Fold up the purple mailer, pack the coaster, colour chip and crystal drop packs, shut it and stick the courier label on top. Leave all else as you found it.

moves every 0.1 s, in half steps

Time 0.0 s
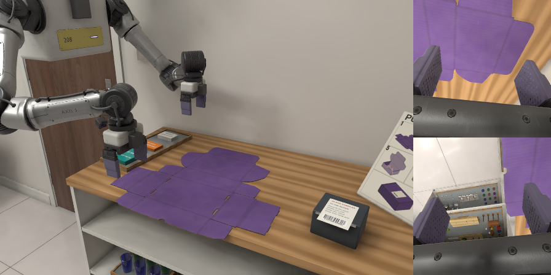C522 R445597432500600500548500588094e364559440 L485590533500600500548500588094e459572605

hold
R500496500 L500496500
R500488500e500486500 L500486500e500486500
R500474500e500472500 L500474500e500472500
R500460500e500460500 L500460500e500460500
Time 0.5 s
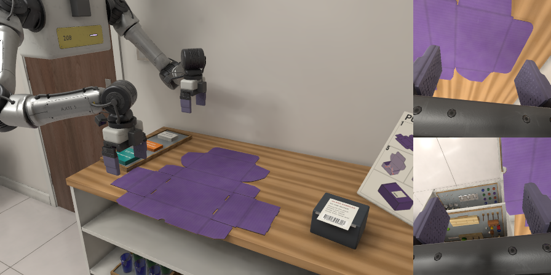C522 R445594432500600500548500588094e364556440 L485587533500600500548500588094e459570605

R500450500e500456498 L500452500e502456500
R500448500e500454498 L500448500e502454498
R500450498e500454500 L502450500e502454498
R500454500e500456500 L500454500e500454498
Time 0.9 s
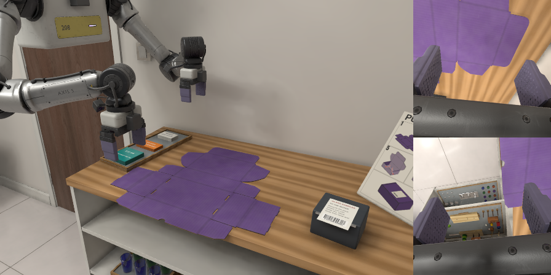C522 R445583432500600500548500588094e364547440 L485576533500600500548500588094e460560604

R500456500e500456500 L500456500e500456500
R500458502e500456500 L500458500e500458500
R500458500e500458500 L500458500e500458500
R500458500e500458500 L500458500e500458500
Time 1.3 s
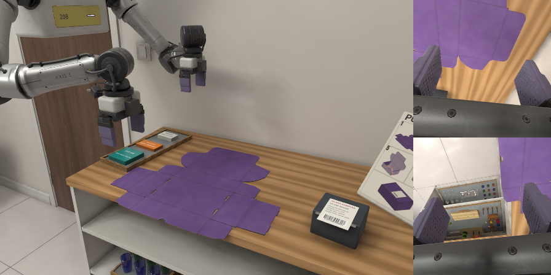C522 R445574432500600500548500588094e364537440 L485567533500600500548500588094e460551604

R500458500e500458500 L500458500e500458500
R500460500e500458500 L500460500e500458500
R500458500e500458500 L500458500e500458500
R500460500e500458500 L500460500e500458500
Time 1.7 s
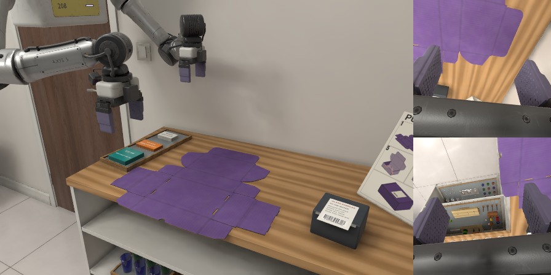C522 R445565432500600500548500588094e364529440 L485559533500600500548500588094e460543604

R500460500e500458500 L500460500e500458500
R500466500e500460502 L500464500e498460502
R500474500e499466504 L500474500e496466503
Le496480503
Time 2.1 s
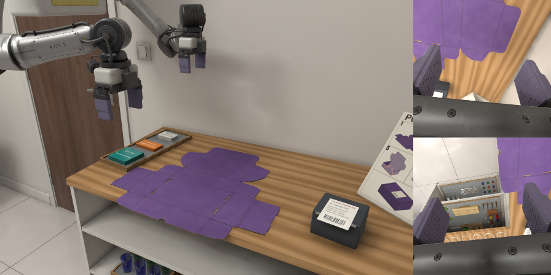C522 R445558432500600500548500588094e364521440 L485551533500600500548500588094e459534605

hold
hold
hold
hold
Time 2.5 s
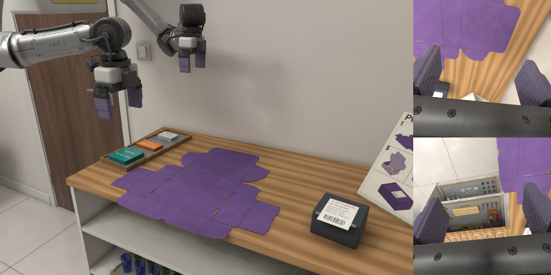C522 R445558432500600500548500588094e364520441 L485551533500600500548500588094e459534605

hold
L498500500
L494506503
L486514504498502502500e486514504
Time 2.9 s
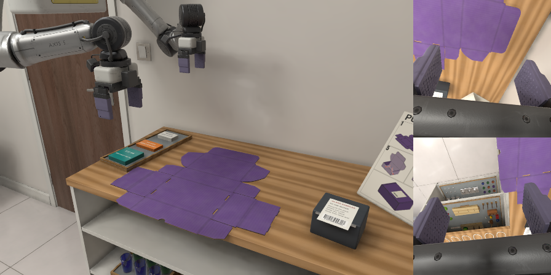C522 R445558432500600500548500588094e364520440 L484552533500600500548500588094e459534605

L479524507499504504500e476522505
L471530508499504504500e469528506
L465536511497504504500e459532512
L457544514497504506500e450538515
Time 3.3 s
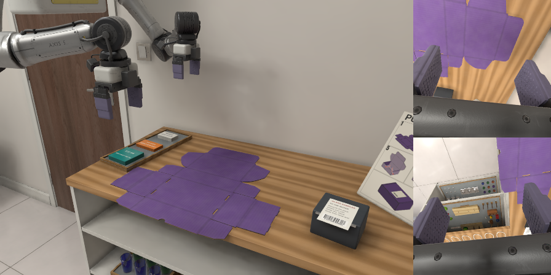C522 R445558432500600500548500588094e364520440 L478559535496600498551504586094e453539607

L450550517497504506500e442540518
L442552522497504506500e432542521
L437554527497504508500e423544525
L432558533497504508500e415542528
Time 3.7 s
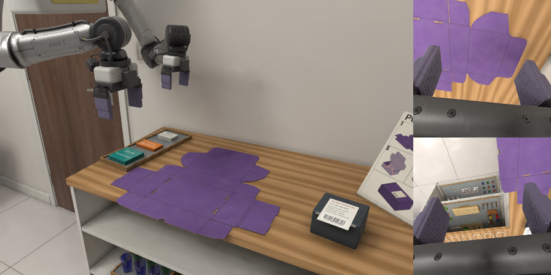C522 R445558432500600500548500588094e364520440 L466570540491599496553508585094e439548611

L428558538497504508500e405540531
L423556543497502508500e398536534
L420554549499500508500e394530536
L416552554499500508500e388522539
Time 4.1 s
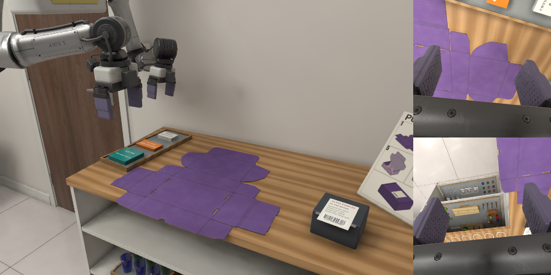C522 R445558432500600500548500588094e364520440 L449581549485599495553513584094e418556618

L415550560501500508500e384514540
L416546566503498508500e382506540
L415540570505498507500e382498540
L417534574507498507500e384490540
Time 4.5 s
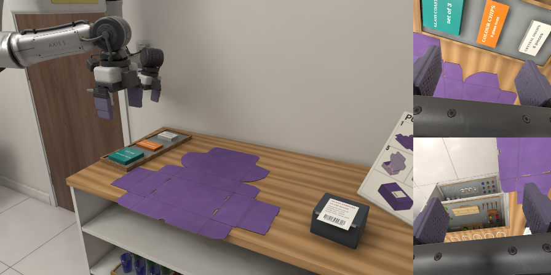C522 R445558432500600500548500588094e364520440 L432590563479598496551514585094e394557627

L417528576507498507500e388482539
L420522579509496507500e392474539
L422516579511496507500e396468534
L427510576511498505500e403464531
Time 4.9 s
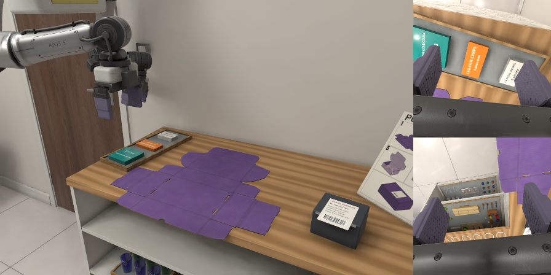C522 R445558432500600500548500588094e364520440 L416595579475597502549511587094e371552635

L431506574513500504500e413462530
L437502571513500504500e421460527
L442498566513498504500e430460521
L450496561511498505500e438462520
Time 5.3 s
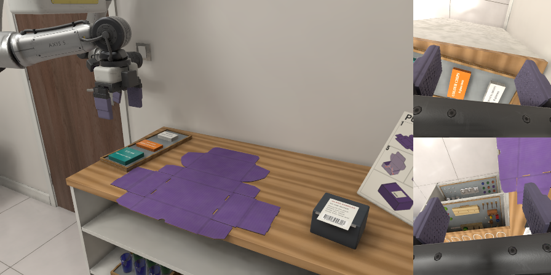C522 R445558432500600500548500588094e364520440 L403595594472596510548505588094e354544640

L457494552510500503500e448464517
L463494543508500503500e457468512
L471494536508500503500e467474508
L479496527e477482507
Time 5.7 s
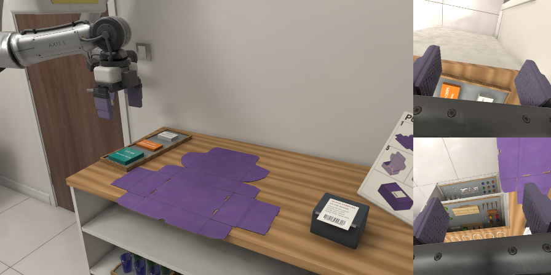C522 R445558432500600500548500588094e364520440 L396594603470594515548501588094e345537643

L488496516504502501500e487488506
L495498507
hold
hold
hold
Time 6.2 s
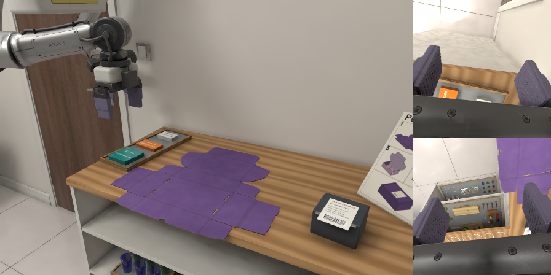C522 R445558432500600500548500588094e364520440 L395593604470594517548500588094e344535644

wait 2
R497506506500498500500
R494516515
R491526525502496502500e494524515
R489534536503492504500e493532523
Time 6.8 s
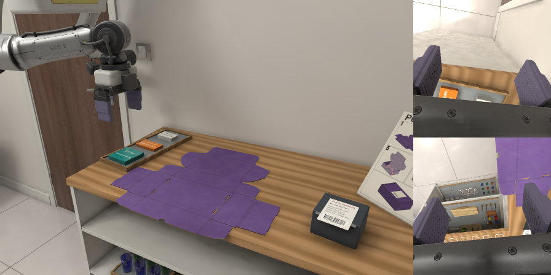C522 R444561435500600501546500589094e363522442 L395593604470594517548500588094e344536644

R484544549503490504500e488538530
R477550558502490502500e481544537
R472556564504490501500e475550542
R465560573504490503500e470554548
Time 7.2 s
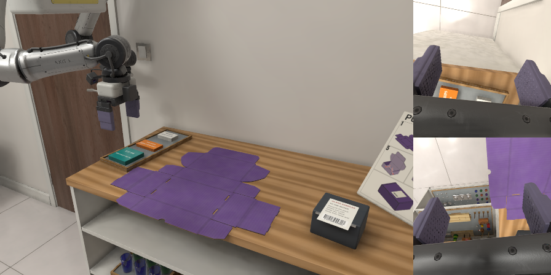C522 R439571446498600503540499592094e359531449 L395593604470594517548500588094e344536644

R460562580504490503500e465554555
R453564587506488503500e458556564
R445562590506490503500e451556571
R438560593506492503500e444556578
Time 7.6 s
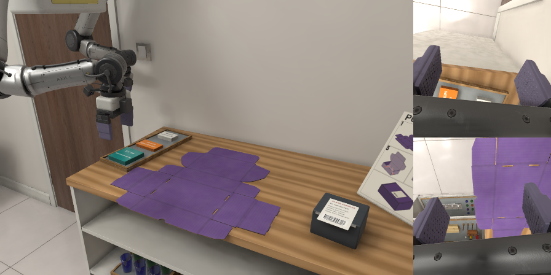C522 R430584464495600506533496594094e351543462 L395593604470594517548500588094e344536644

R432556594506492503500e436552583
R426550595508494503500e431546590
R420542593508498503500e426538595
R415536590507500505500e422528597
